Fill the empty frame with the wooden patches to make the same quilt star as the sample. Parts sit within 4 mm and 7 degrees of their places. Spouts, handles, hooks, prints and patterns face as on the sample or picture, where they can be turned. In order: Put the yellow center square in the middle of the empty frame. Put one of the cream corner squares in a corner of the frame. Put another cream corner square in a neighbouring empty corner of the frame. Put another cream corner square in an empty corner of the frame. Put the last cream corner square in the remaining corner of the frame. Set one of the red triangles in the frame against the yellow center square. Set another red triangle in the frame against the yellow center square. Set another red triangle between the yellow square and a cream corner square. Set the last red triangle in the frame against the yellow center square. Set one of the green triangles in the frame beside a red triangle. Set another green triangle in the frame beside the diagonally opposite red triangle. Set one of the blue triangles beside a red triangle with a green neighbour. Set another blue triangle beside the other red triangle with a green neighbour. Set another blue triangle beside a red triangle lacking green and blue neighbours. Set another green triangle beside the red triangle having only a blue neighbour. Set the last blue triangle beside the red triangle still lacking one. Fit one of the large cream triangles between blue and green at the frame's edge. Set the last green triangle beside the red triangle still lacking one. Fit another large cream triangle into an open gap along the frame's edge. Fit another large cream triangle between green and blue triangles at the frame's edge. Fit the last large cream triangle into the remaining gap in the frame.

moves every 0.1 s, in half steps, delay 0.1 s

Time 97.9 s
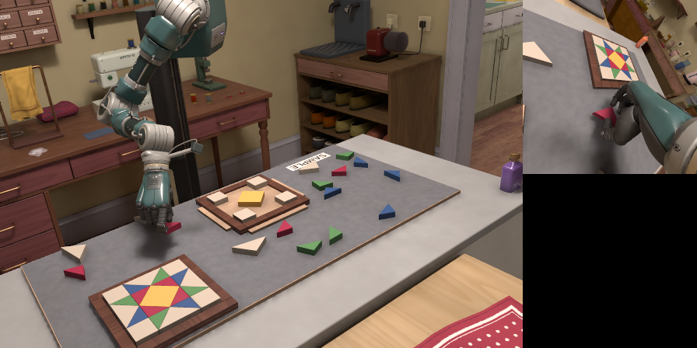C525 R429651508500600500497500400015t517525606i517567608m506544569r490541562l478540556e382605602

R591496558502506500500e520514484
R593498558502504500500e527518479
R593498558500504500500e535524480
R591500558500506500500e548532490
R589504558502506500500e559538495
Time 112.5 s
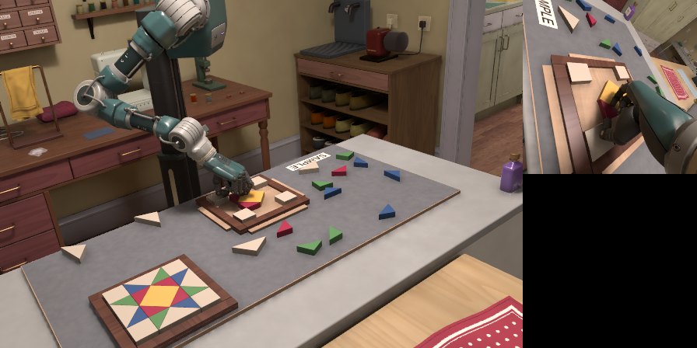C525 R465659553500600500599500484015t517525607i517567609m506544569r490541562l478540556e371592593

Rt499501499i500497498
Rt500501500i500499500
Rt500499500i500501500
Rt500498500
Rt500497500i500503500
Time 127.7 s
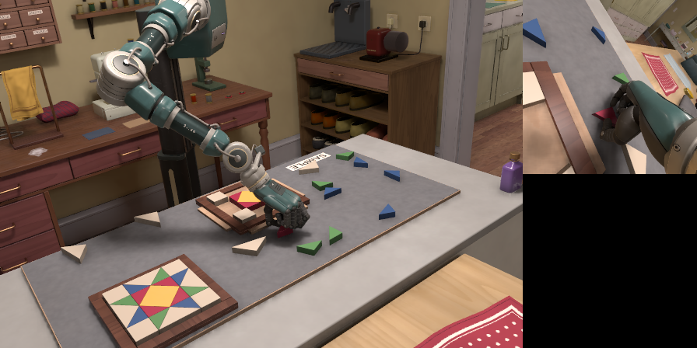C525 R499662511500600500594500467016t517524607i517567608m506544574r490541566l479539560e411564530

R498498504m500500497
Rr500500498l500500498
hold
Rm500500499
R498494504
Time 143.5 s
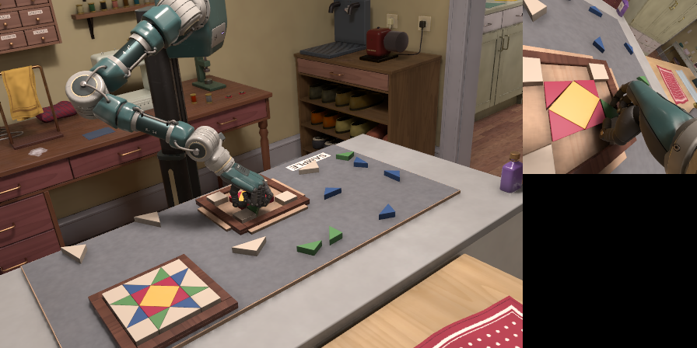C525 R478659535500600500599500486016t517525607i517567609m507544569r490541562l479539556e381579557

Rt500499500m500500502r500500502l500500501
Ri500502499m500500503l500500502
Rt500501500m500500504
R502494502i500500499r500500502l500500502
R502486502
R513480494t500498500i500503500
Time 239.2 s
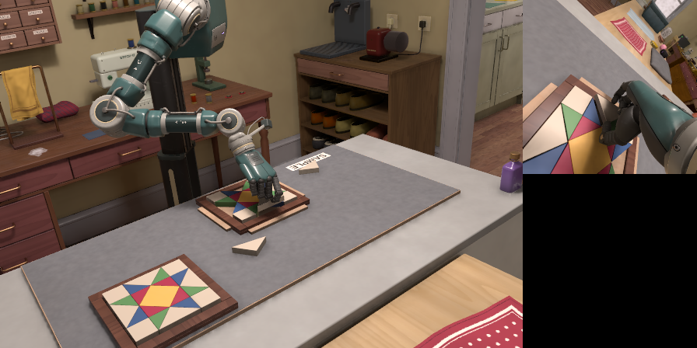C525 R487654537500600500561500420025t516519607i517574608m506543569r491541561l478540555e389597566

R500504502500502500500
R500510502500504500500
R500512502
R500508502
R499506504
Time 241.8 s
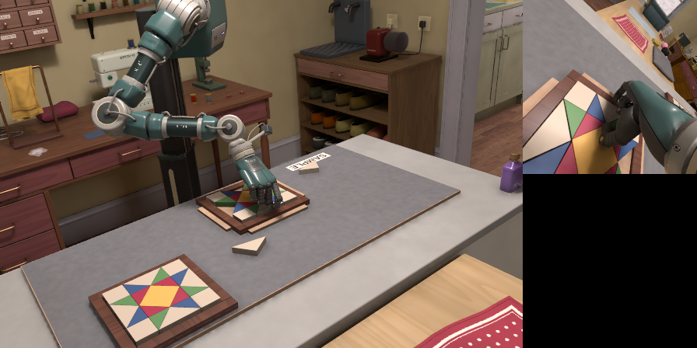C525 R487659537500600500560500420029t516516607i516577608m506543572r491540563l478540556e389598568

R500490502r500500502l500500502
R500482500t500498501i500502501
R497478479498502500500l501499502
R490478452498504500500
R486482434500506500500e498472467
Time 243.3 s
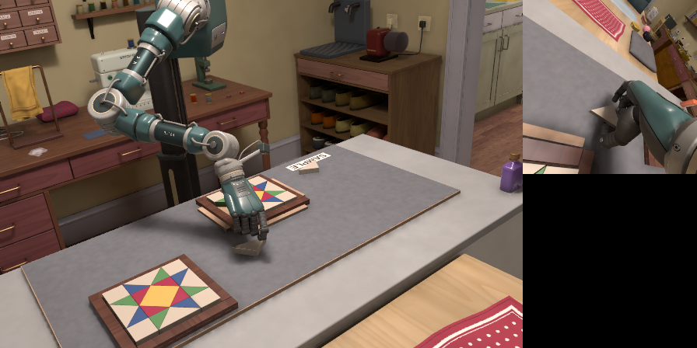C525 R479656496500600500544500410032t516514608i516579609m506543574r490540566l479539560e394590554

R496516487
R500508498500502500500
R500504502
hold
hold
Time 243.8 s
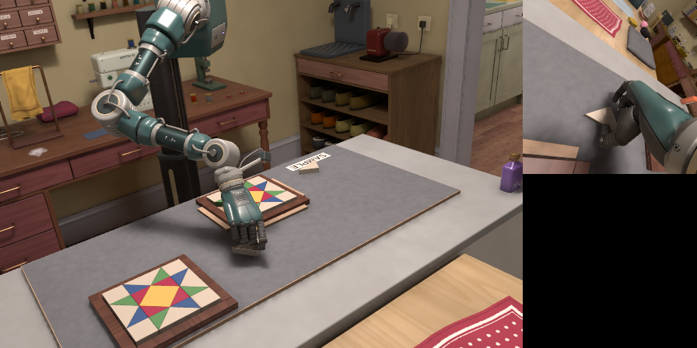C525 R479659492500600500542500409032t516514608i516579609m506543574r490540566l479539560e396591553

hold
hold
R499498504
R498496504
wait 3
R500506502
R500514502
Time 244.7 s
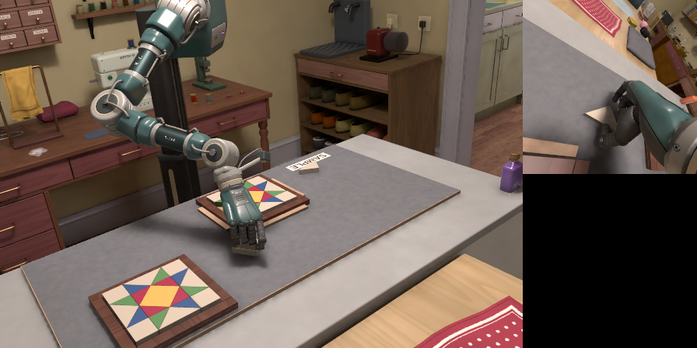C525 R478658493500600500542500409032t516514608i516579609m506543574r490540566l479539560e396591554

R500516502
R502512502
R502506502
hold
hold
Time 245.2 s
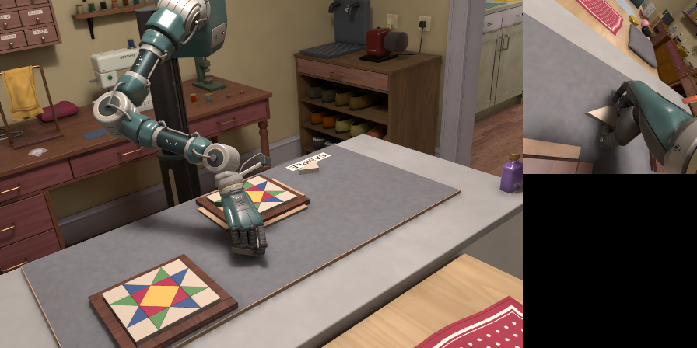C525 R479662492500600500542500409032t516514608i516579609m506543574r490540566l479539560e397592554

Rt500503498i500498499
Rt500505498i500495499
hold
Rt501505500i501495500
Rt501504500i501495500
Rt500501500i500499500
Ri500497499m500500499r500500499l500500499
Rm500500497r500500497l500500497
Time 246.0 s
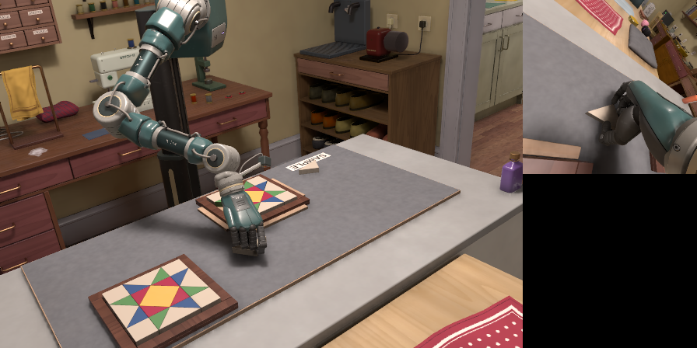C525 R479662492500600500542500409024t516519607i516574608m506543574r490540566l479539560e397592554

Rt500502500
Rt500502499m500500497r500500497
Rm500500497r500501498l501501498
hold
hold
R500492502r500501499l500500499
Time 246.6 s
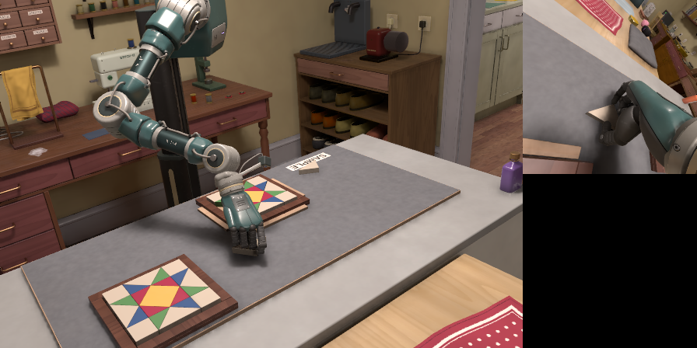C525 R479662492500600500542500409024t516519607i516574608m506543569r490541562l479540556e397592554

R499482506500498500500
R498470518
R496462534498496500500
R490464559500494500500
R488468581500494500500
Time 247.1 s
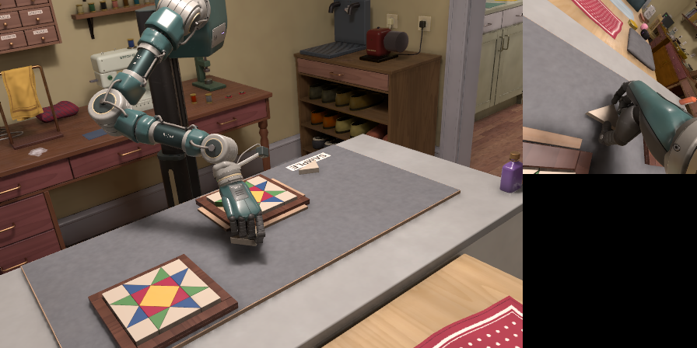C525 R478655497500600499544499410024t516519607i516574608m506543569r490541561l479540555e394590555

R483476599500494500500e455496539
R484482609500494500500e456498545
R484488611500492500500
R484492611500492500500
R484496613502492502500
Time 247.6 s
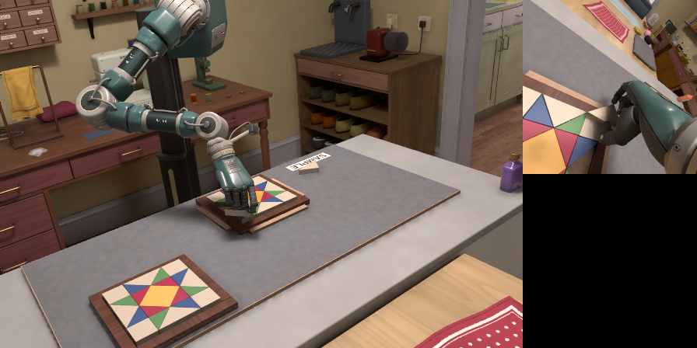C525 R473650522501600499549499413024t516519607i516574608m506543569r490541561l479540555e382590566

R484498613502494502500e467500556
R484500611500494500500e468498558
R484504609500494500500
R487506603502492500500
R488508593502492500500
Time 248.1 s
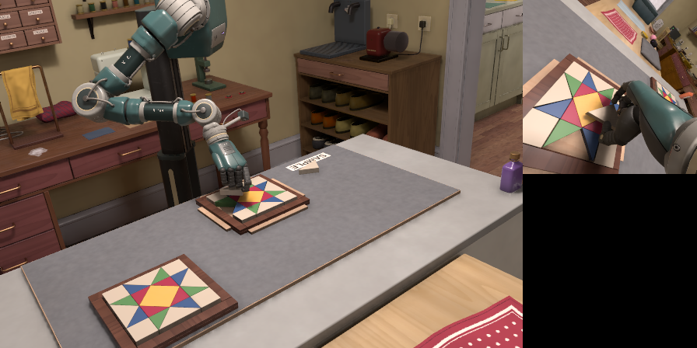C525 R468651551500600499554499416024t516519607i516574608m506543569r490541561l479540555e373591582

R490512575500492500500
R492514560500494500500e488492535
R495514538e492494515
R500514518502496500500e497496506
R501510506e500500502
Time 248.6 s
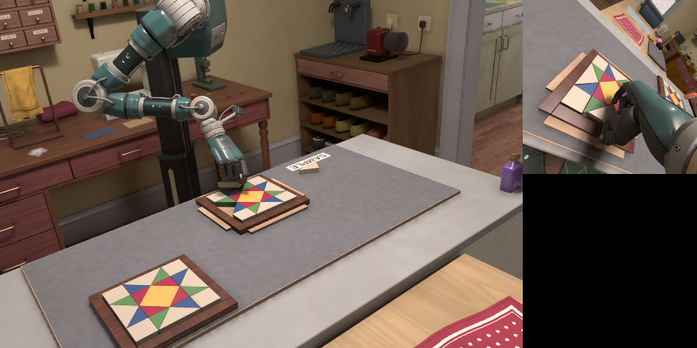C525 R466654566500600499558499419024t516519607i516574608m506543569r490541561l479540555e369590594

Re500500498
hold
hold
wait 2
R504502501
hold
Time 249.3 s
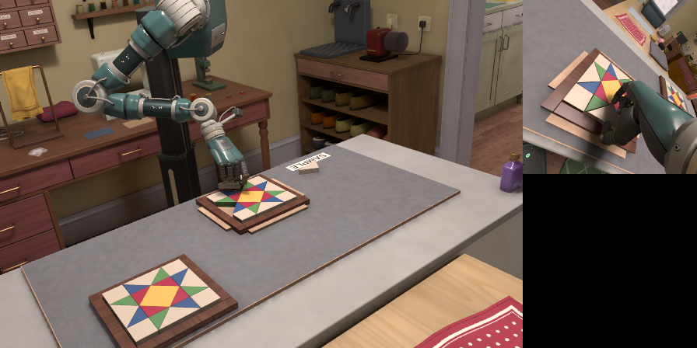C525 R466654566500600500559500419024t516519607i516574608m506543569r490541561l479540555e369590595

hold
hold
R502506500
R502512500500502500500
R502514500
R502510500
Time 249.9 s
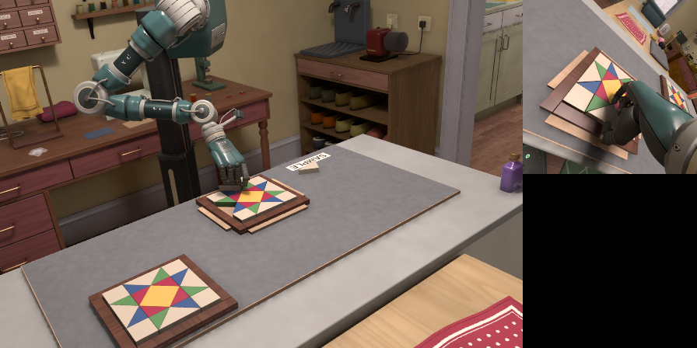C525 R466656566500600500558500419024t516519607i516574608m506543569r490541561l479540555e370591595

R502506498
R504504497
hold
R504502499
R502502500
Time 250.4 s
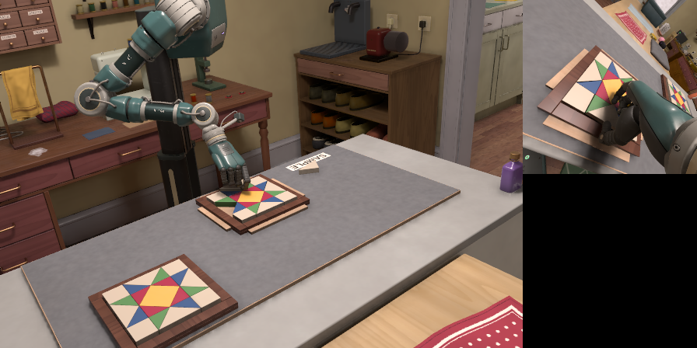C525 R466657565500600500558500419024t516519607i516574608m506543569r490541561l479540555e370592595

R502504502
R502506502
R502506502
hold
hold
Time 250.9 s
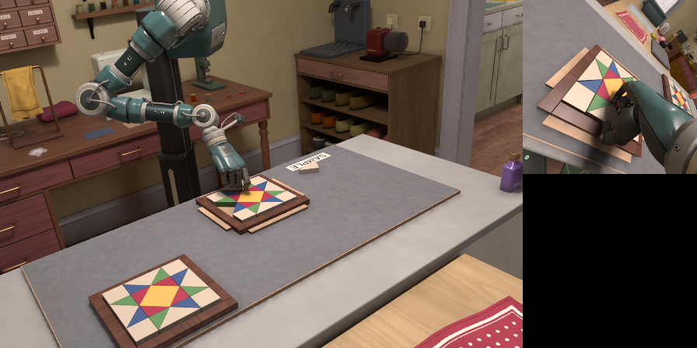C525 R466659565500600500558500419024t516519607i516574608m506543569r490541561l479540555e371592595

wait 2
R504500502
Rt500501500i500499500
Rt500499500i500501500
Rt499498500i500502500
Ri500503500
Rt500499500i500503500m500500501r500500501l500500501
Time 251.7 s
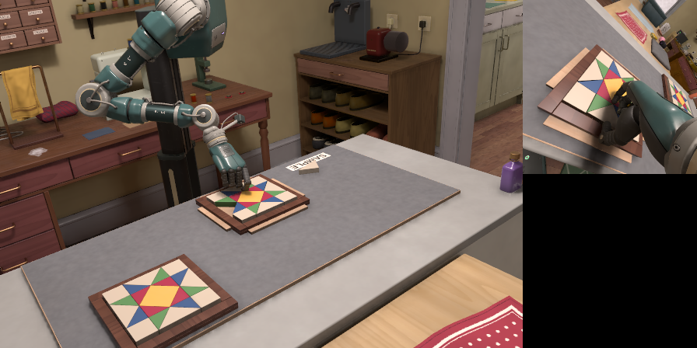C525 R467659565500600500558500419026t516519607i516575608m506543569r490541561l479540555e371593595

hold
hold
hold
R502492502m500500502r500499501l500500501
R506484503t499497501i499502500m500500503r500500502l500500502
R523480513498498500500i499502501m500500503r500500502
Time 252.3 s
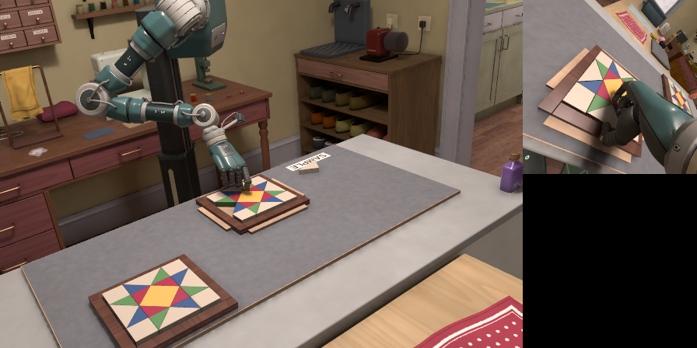C525 R467658565500600500558500419028t516517607i516577608m506543571r490541563l478540557e371593595

R543482524500494500500m500500503r500500502e528528487
R566484537500492500500t500499501l501500501e546546486
R581488543500490502500r500500501
R592492550500490502500r500500501
R598496553500490500500l500499501
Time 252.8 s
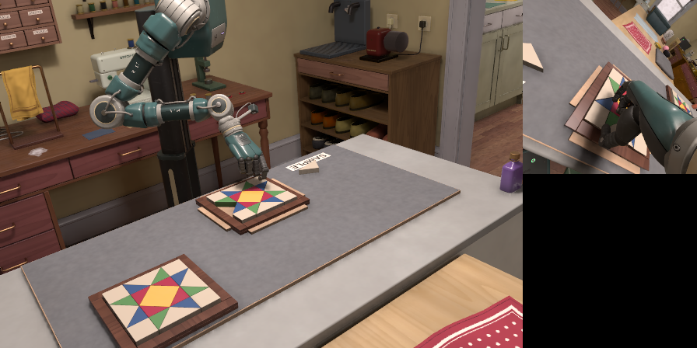C525 R481654573500600500563500422032t515514608i515579609m506543574r490541565l479540559e379601594

R600498555500490500500
R598502555500488500500
R598504555500488500500e595548510
R596506554502490498500e596538492
R590508550502490498500e592528477
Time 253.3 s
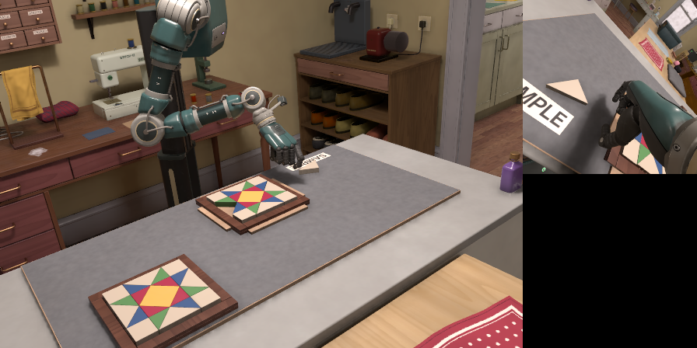C525 R506654587500600499570500429032t515514608i515579609m506543574r490541566l478539560e403618597

R579510544500490500500e580520486
R564514536500488500500e563514498
R549516530500490500500e545508492
R528516520500492498500e524502485
R511514509500494498500
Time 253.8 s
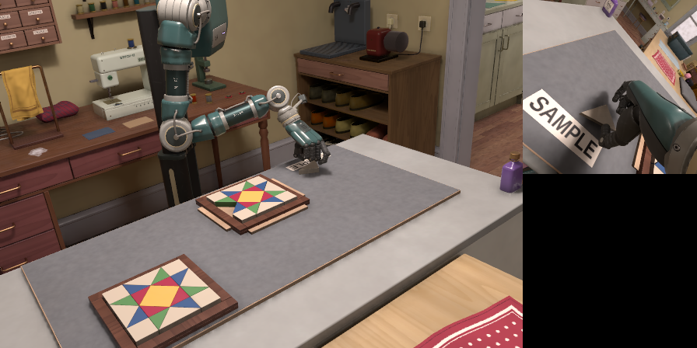C525 R523657597499600499576500435032t515514608i515579609m506543574r490541566l478539560e423623595

R501508504
hold
hold
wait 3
R496498501
hold
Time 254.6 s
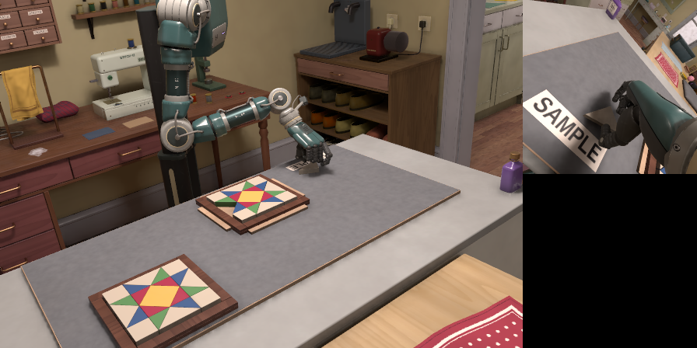C525 R524659597500600500578500437032t515514608i515579609m506543574r490541566l478539560e424623594

hold
hold
R499506504
R499514504
R499516504
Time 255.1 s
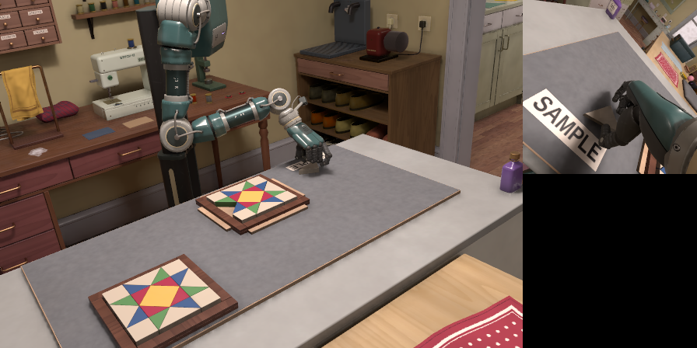C525 R524660597500600500578500437032t515514608i515579609m506543574r490541566l478539560e423623594

R499512504
R499506504
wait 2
Rt501503498i501497498
Rt501505498i501495498
Ri501495499
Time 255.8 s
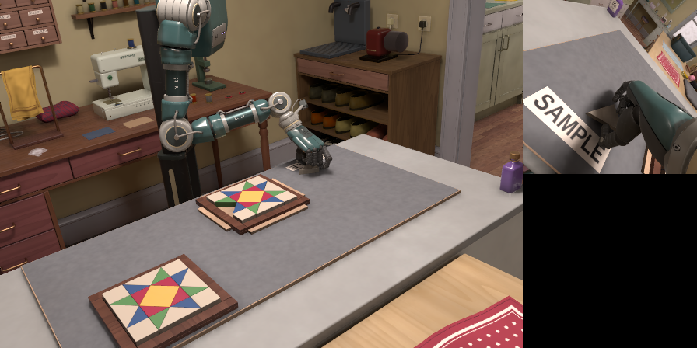C525 R524662597500600500578500437031t516515608i516579609m506543574r490541566l478539560e423623594

Rt500505499i500495500
Rt500504500i500495500
Rt500501500i500499500
Ri500498499m500500499r500500499l501500499
Rm500500497r500500497l501501498
Rt500502499i500497499l501500497
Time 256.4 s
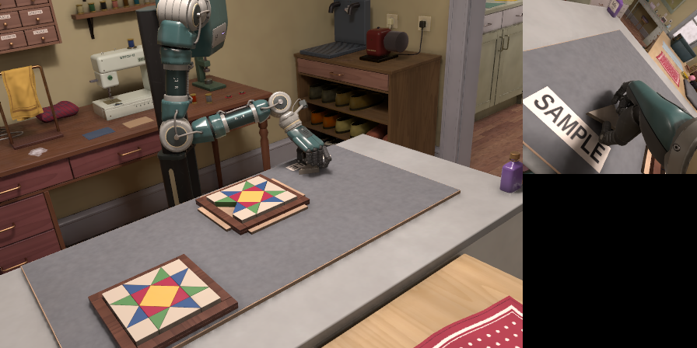C525 R524662597500600500577500437025t516519607i516574608m506543574r490541565l479539559e423623594

Rm500500497r500500497
Rm500500497l500500498
Rr500501498
hold
R498498502
R498492502
R496482499500498500500
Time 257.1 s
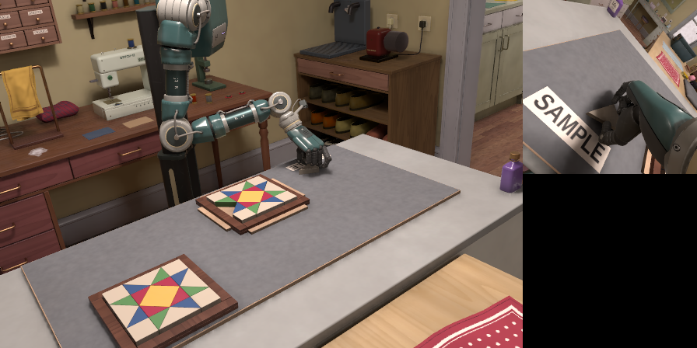C525 R524662597500600500578500437024t516519607i516574608m506543569r490541561l479539556e423623594

R487472490500492500500
R473464478500484500500
R454466462500474500500
R440472452500466500500
R434480445500464500500e423436393
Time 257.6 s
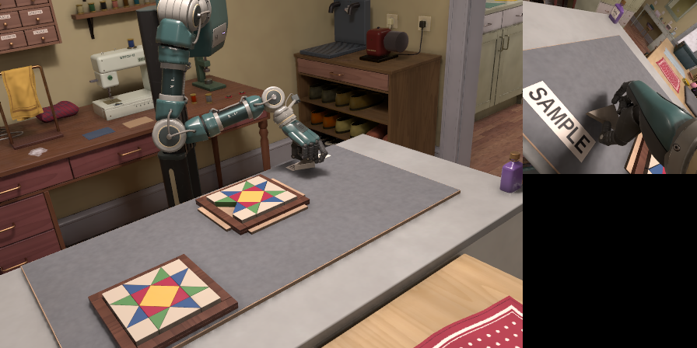C525 R519655593500600500584500445024t516519607i516574608m506543569r490541561l479539556e417620586

R432484445500462500500
R434488445500462500500
R434490445500464500500
R434492445500464500500
R432494445500464500500
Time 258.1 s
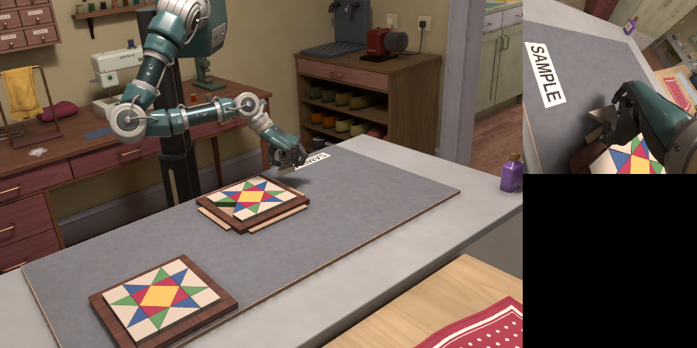C525 R502651578500600500597500476024t516519607i516574608m506543569r490541561l479539556e398598559

R433496443500464500500
R436498446500464500500
R449498457500470500500
R460500469500478502500e502416468
R467500474500482502500e491454493
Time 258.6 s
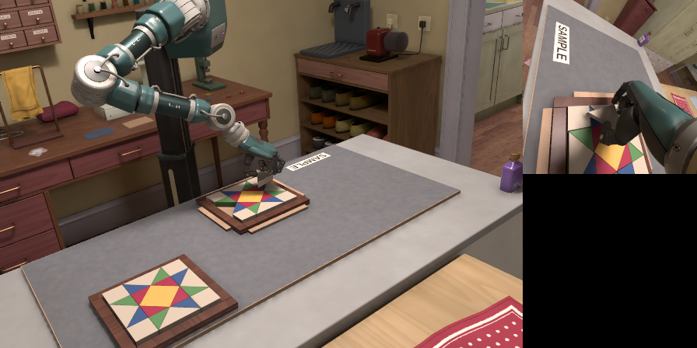C525 R487650564500600500600500505024t516519607i516574608m506543569r490541561l479539556e392564540

R467500472498482500500e467488520
R464502469498480500500e451512540
R460502469500480500500e450522548
R459502471500478500500e460518541
R456502464500474500500e467514536
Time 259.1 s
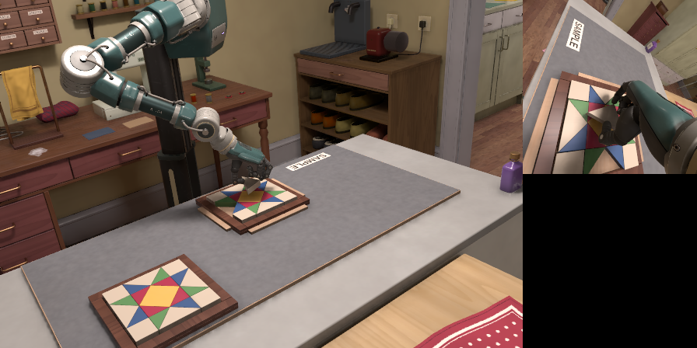C525 R478651556500600499598500522024t516519607i516574608m506543569r490541561l479539556e383561545

R445506455500468502500e471522539
R444508453500464500500e479532538
R451510459500462500500e490538529
R467512474500466500500e502536516
R484514486500476500500e507530509
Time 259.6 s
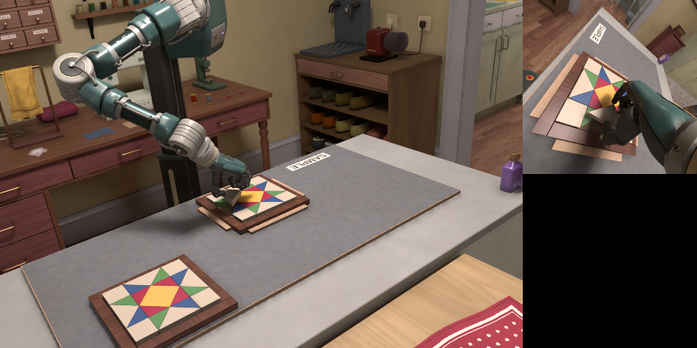C525 R464652544500600500587500549024t516519607i516574608m506543569r490541561l479539556e376567555

R495510495500488500500e508520503
R500504500
hold
R502500502
hold
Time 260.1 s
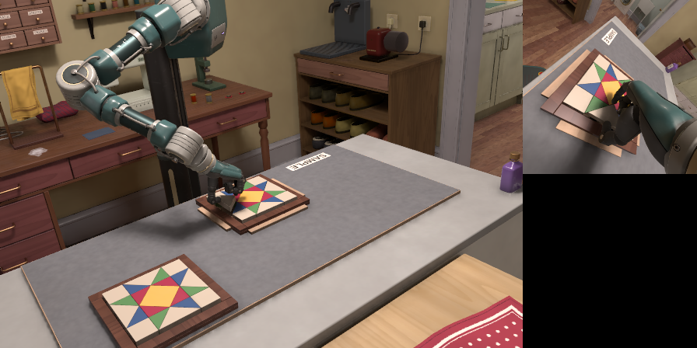C525 R461654541500600500581500558024t516519607i516574608m506543569r490541561l479539556e377572556

hold
hold
R504500502500498500500
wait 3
R500506502e501512506
R500512500500502500500e503520510
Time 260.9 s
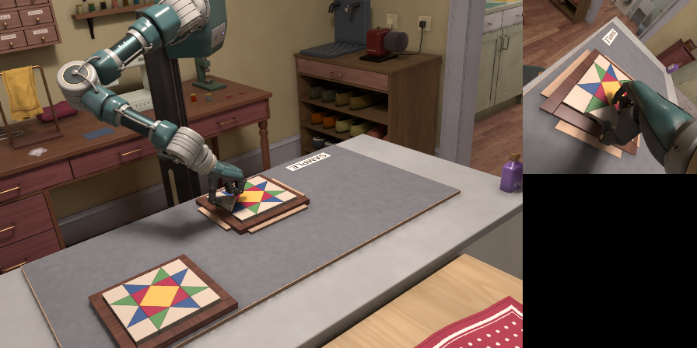C525 R462655541500600500581500559024t516519607i516574608m506543569r490541561l479539556e377572556

R500514502e502524514
R500510502e502524514
R503506504e502524514
R505502505e504522513
R505502505e502520512
